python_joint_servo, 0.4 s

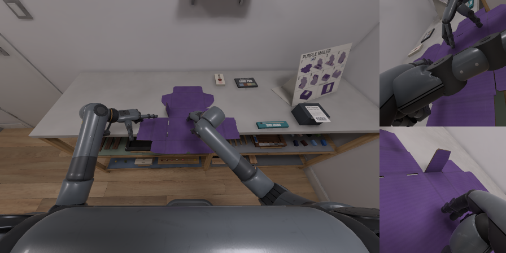R joints 12 17 -38 109 9 -70 19, 526 -27 829, 3 2 -100, 89 46 3, 96, tips 17 -10 122, 29 106 123, 6 106 125, -18 107 121. L joints 2 27 5 112 64 -81 -46, 512 261 855, 10 -14 -98, -53 83 -18, 70, tips 125 -4 34, 33 -143 97, 6 -40 65, -13 -37 59. Torso joints 662. Base. Head 0 55. Camera 121 1 1406, 57 0 -82, 0 -100 0
right.servo_j([0.209, 0.289, -0.659, 1.908, 0.161, -1.223, 0.335])
right.gripper.move(0.096)
right.move_thumb(0.017, -0.010, 0.122)
right.move_index(0.029, 0.106, 0.123)
right.move_middle(0.006, 0.106, 0.125)
right.move_ring(-0.018, 0.107, 0.121)
left.servo_j([0.031, 0.478, 0.086, 1.951, 1.124, -1.406, -0.811])
left.gripper.move(0.070)
left.move_thumb(0.125, -0.004, 0.034)
left.move_index(0.033, -0.143, 0.097)
left.move_middle(0.006, -0.040, 0.065)
left.move_ring(-0.013, -0.037, 0.059)
torso.move(0.662)
base.move(0.000, 0.000, 0.000)
head.move(-0.001, 0.959)

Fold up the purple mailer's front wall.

right.servo_j([0.335, 0.364, -0.655, 1.843, 0.498, -1.168, 0.024])
right.move_thumb(0.017, -0.012, 0.122)
right.move_index(0.029, 0.106, 0.124)
right.move_middle(0.006, 0.107, 0.125)
left.servo_j([-0.285, 0.423, 0.129, 2.232, 1.052, -1.383, -0.780])
left.move_index(0.033, -0.142, 0.097)
left.move_ring(-0.013, -0.037, 0.060)
